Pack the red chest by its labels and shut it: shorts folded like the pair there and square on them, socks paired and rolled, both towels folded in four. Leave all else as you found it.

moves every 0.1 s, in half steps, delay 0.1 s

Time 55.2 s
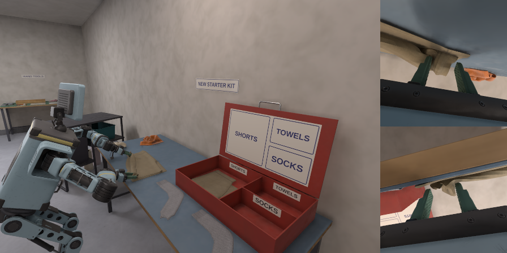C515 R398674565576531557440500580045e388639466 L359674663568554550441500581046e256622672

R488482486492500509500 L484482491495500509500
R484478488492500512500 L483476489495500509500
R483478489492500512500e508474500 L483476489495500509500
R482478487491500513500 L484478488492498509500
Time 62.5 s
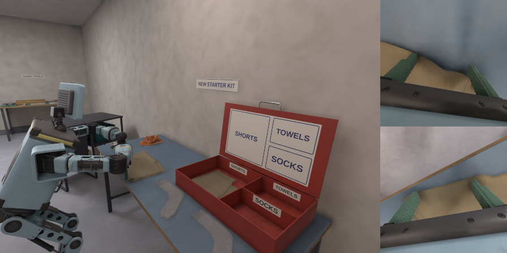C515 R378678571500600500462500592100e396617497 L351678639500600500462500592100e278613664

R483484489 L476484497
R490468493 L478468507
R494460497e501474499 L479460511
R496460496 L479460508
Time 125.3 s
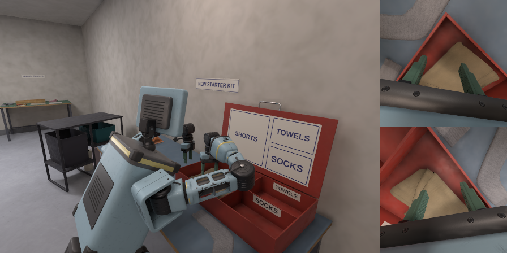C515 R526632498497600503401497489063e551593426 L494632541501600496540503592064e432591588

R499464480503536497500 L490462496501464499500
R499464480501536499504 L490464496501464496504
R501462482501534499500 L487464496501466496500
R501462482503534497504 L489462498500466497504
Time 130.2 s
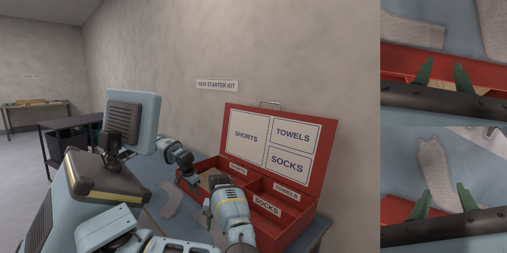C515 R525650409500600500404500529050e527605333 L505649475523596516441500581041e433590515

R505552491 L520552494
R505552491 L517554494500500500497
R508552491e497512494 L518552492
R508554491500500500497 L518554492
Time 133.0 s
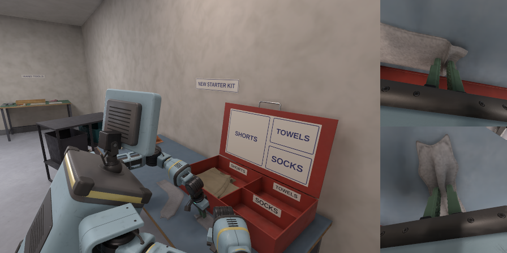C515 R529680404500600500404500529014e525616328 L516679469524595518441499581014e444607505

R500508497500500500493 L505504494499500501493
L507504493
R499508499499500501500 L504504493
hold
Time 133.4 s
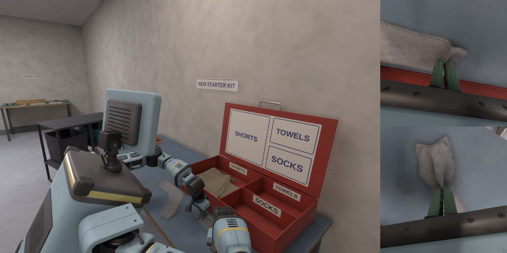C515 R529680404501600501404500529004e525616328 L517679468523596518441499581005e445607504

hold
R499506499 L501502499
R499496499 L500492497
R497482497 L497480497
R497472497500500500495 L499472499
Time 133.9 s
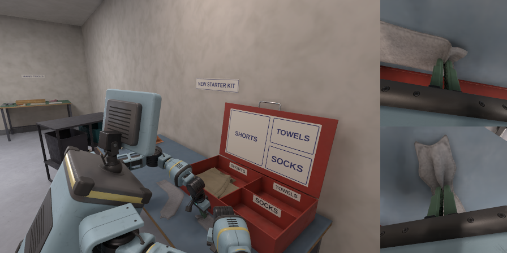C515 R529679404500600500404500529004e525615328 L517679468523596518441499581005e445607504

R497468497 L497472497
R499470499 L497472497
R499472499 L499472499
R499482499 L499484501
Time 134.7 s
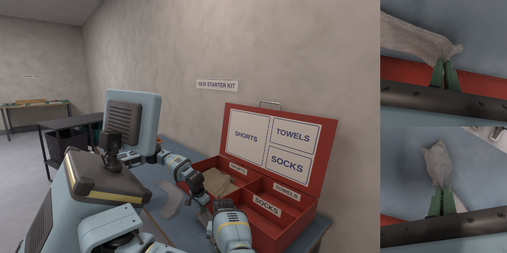C515 R528671403500600500404500529003e525613327 L516670467523596517441500581005e444603505

hold
hold
hold
R482500522 L484500520e487492520
R468500544e516496545 L468500544e471484544
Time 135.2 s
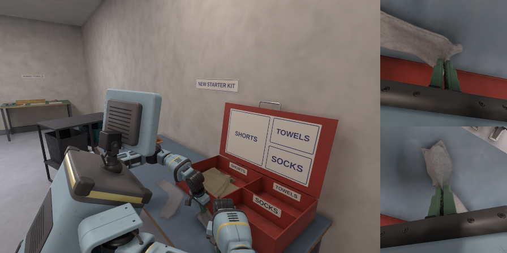C515 R529671403500600500404500529003e525613327 L516670467523596517441500580005e444603505

R461498554 L461498554
R461496554 L462498552
R461502548 L460504550500500500500
R464498548 L462500550
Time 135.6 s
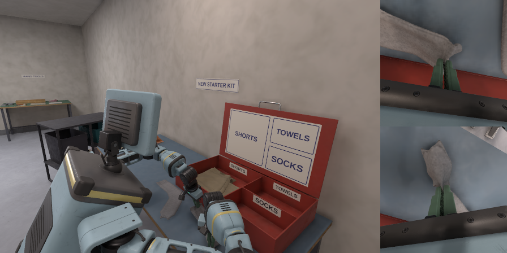C515 R519670415500600500404500529003e529612338 L507670479523596517441500581005e436601515

R462498550 L461500551
R461498551 L461500551e456494539
R461498551 L462498550e456492536
R462498550e503494565 L462498550e453492536
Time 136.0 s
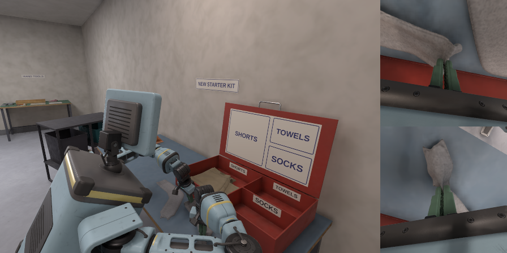C515 R511670426500600500404500529003e531613351 L498670490524596518441500581005e426600524

R462498550 L461500551e453496533
R461498551 L462498552
R461502548499500499500 L461502551
R464496551 L464496551
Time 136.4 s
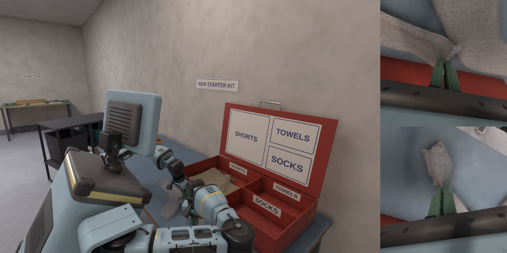C515 R502670437500600500404500529003e531613365 L490670501523596517441500580005e415599532

R462498552 L462500550
R461500551e487494561 L462500550e447496522
R462500550 L461500551
R462498550 L461500551
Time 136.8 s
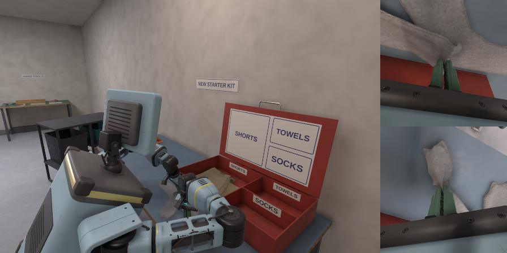C515 R495669448500600500404500529003e529613379 L482670511524596517441500581005e403600538

R461498551 L461502551
R461498551 L464498551
R462498550 L462498550e448502512
R462498550 L462500550e447502511
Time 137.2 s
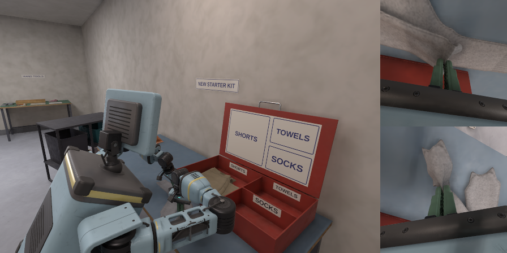C515 R485669460500600500404500529003e524613393 L473670524523596517441500581005e391601541

R462498550 L462500550e445504509
R461500551 L461500551e448506506
R462498552e481502529 L462498552e448502503
R465500550501498499500e467496548 L465500550e452504502
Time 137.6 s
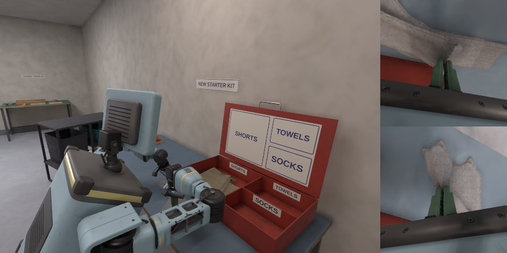C515 R476668471500600500404500529003e517612405 L464670535523596517441500581005e379601543

R477506536 L476506535e466506501
R490514523 L485510522
R498518514 L491514516
R498518514 L494514516
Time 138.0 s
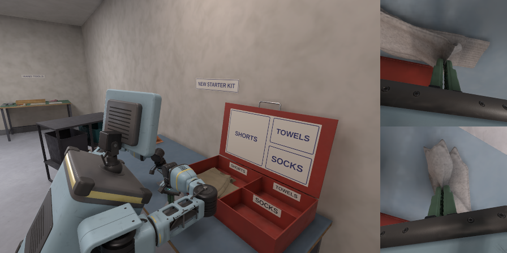C515 R472670479500600500404500528003e512613413 L459671542523596517441500581005e371603543

R496518516 L491514516
R495518517 L491514516
R496518516 L492514517
R498516514 L492512514
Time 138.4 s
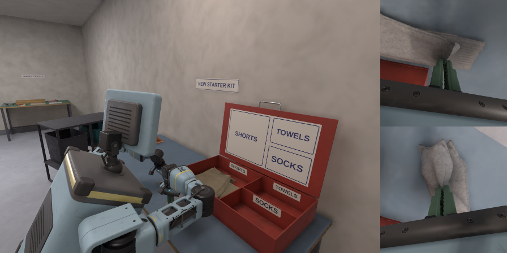C515 R471674482500600500404500528003e509615415 L457674545523596517441500581005e369604543

R498510509 L496506507
L499502501
R500500500 L500500500
hold
hold
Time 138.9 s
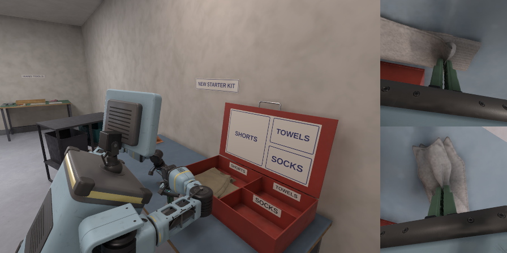C515 R471676483500600500404500528003e508617417 L456676547523596517441500581005e368605543

hold
hold
R501498501
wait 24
R499506504 L497506503
R498510509 L495510506
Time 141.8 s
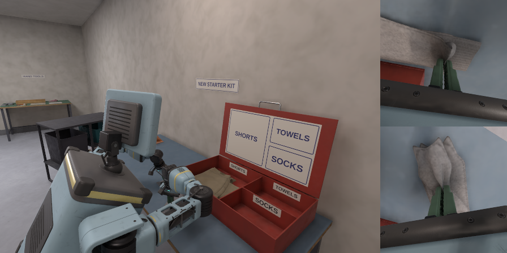C515 R471676484500600500404500528003e508617417 L456676547523596517441500581005e368605544

R498512511 L492512506
R499512510500500500510 L492512506501500499504
R499508504500500500508 L495508506
R499502501500500500512 L496502507500500500509
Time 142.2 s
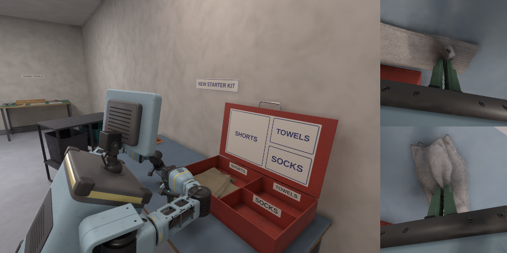C515 R471678485500600500404500528004e506618418 L455678548523596517441500581006e367606543

L495500509
R500500500500500500514 L495500509500500500509
L496500507
R500500500500500500511 L495500506500500500508
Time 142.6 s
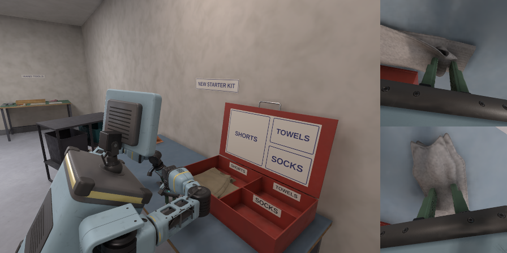C515 R471679486500600500404500528029e506618418 L454678550523596517441500581024e366607543

L493500507
R500500500500500500511 L495500509500500500509
L495500509
R501502501500500500511 L496500507500500500509
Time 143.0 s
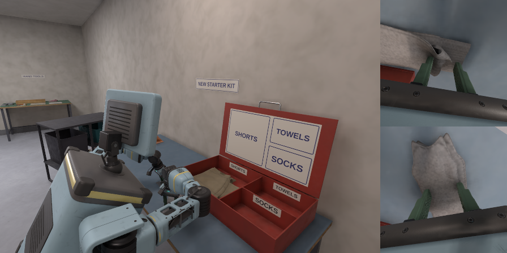C515 R471679486500600500404500528055e506618418 L452678551524596517441500581043e364607543

L496500507
R500500500 L495500506
hold
hold
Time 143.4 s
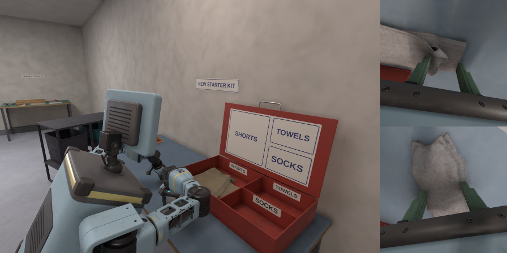C515 R471679486500600500404500528066e506618418 L451678553524596517441500581052e363607543

hold
R500486500 L497486500
R500472500 L494472500e490486499
R499464499 L493466499
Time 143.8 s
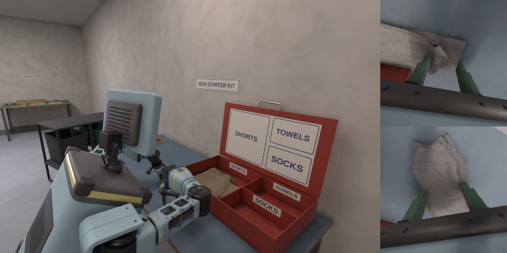C515 R471678486500600500404500528066e506618418 L451677553524596517441500581052e362607543

R498464496500502500503 L494466497
R495454482500508500500e510470493 L494462495497500503500
R489442468500512500505 L493460490496500507503
R484436458500514500500 L491458486496500507500
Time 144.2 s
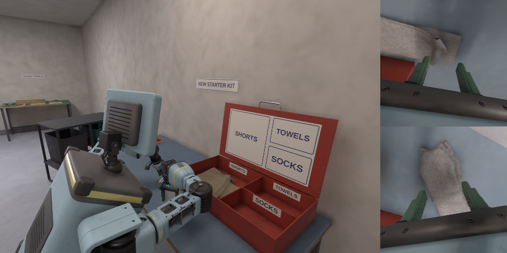C515 R470667483500600500405500532072e507612417 L449668552522596516441500581054e360604543

R486436457500516500500 L491458486495500506500
R484436458500516500500 L492458488495500506500
R484436458499516501505 L491460489496500507503
R487436458499516501500e511458480 L492460488496500507500
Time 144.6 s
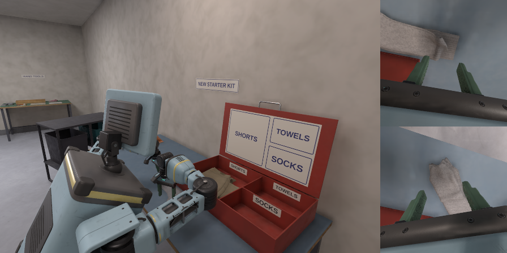C515 R467654475500600501409500542072e511605413 L447660549518597513441500581055e360601542

R487436458499514499503 L491460486496500507500
R484436458499514499500 L492458488496500507500
R486442462499514501500 L491464489495500506500
R492464476499510501500 L495476493496500504500
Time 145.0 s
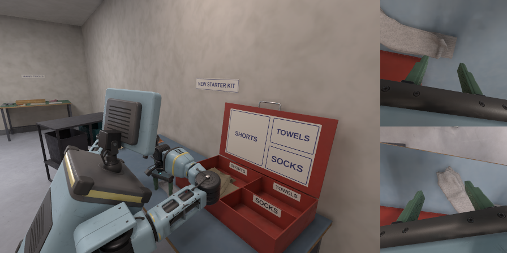C515 R463638465500600500415500553080e513596409 L445650546512599509441500581058e361598542

hold
R500500500500500500500
hold
hold
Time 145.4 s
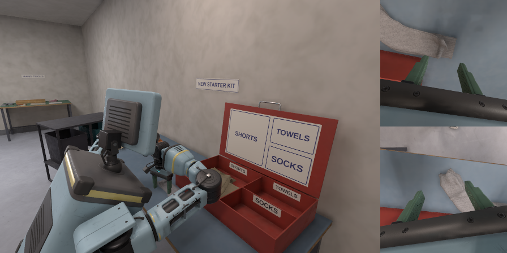C515 R463635463500600500417500556080e513594407 L445648546511599508441500581058e362597542

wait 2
B500502500
B500505500
B500507500
B500509500
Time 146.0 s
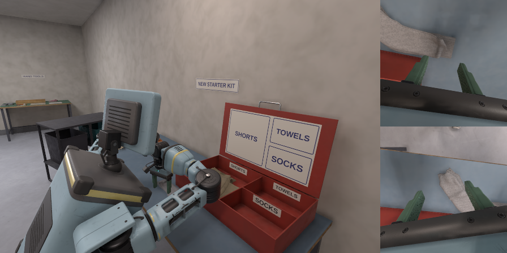C515 R462635464500600500417500556080e513594408 L444648547511599508441500581058e361597543

B500511500
B499513500
B499515500
B499518500
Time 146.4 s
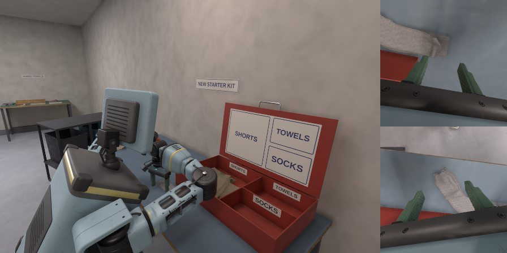C515 R460635467500600500417500556080e510594412 L442648550511599508441500581058e358597546

B499520500
B499521500
B499523500
B499525500
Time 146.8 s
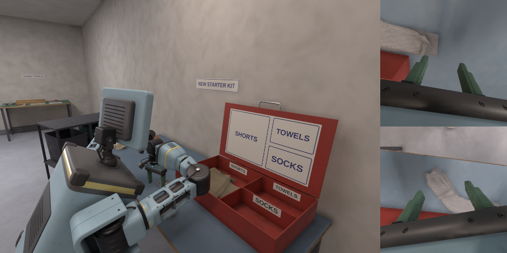C515 R453635475500600500417500555080e505594418 L435648558511599508441500581058e353597553

B499527499
B499528499
B499530500
B499531500
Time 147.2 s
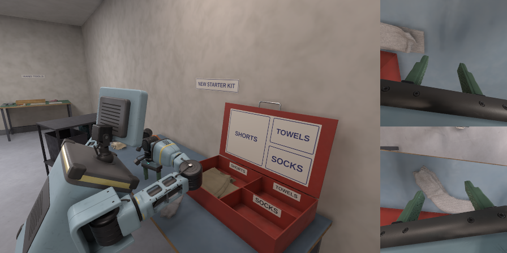C515 R446635484500600500417500556080e497594427 L428648567511599508441500581058e346597562

B499533500
B498534500
B498535500
B499536500
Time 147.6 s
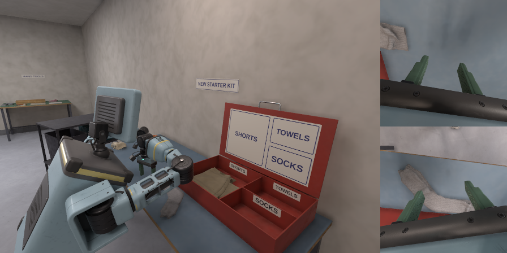C515 R437635496500600500417500556080e488594439 L419648579511599508441500581058e337597574

B499537500
B498538500
B498538500
B498539500
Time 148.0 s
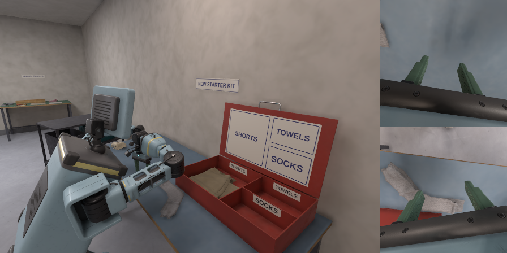C515 R426635509500600500417500556080e478594452 L409648592511599508441500581058e327597586

B498539499
B499539499
B499540500
B498540500
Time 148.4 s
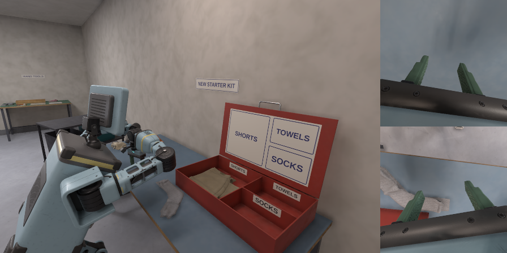C515 R417635520500600500417500556080e467594465 L399648604511599508441500581058e316597600

B498540500
B498539500
L500500500 B499538500
B499538500
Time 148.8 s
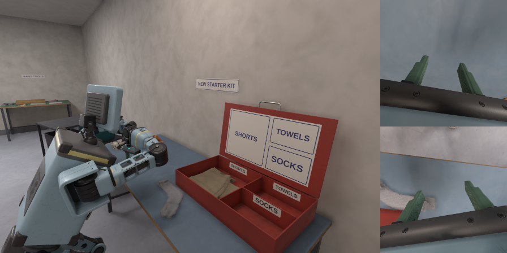C515 R406635534500600500417500556080e456594479 L388648618511599508441500581058e305597614

B498538500
B498537499
B498537499
B499536500
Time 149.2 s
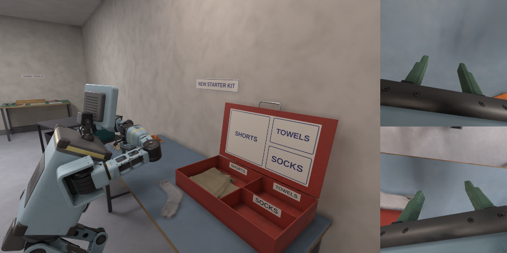C515 R394635549500600500417500556080e446594492 L377648632511599508441500581058e295597627

B499534500
B499532500
B498531500
B498530500
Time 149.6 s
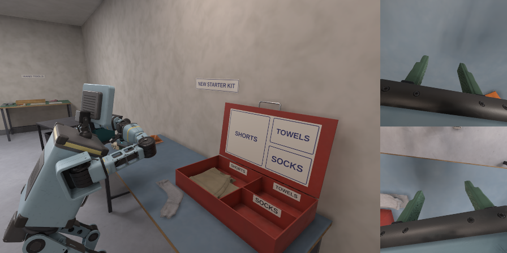C515 R385635561500600500417500556080e436594504 L367648644511599508441500581058e285597639

B499529500
B499528500
B499526500
B499523500
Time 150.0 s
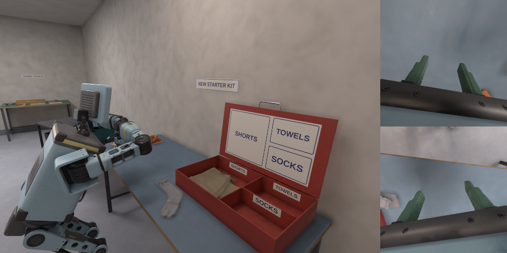C515 R378635570500600500417500556080e428594514 L360648653511599508441500581058e277597649

B499521500
B499520500
B499518500
B500516500
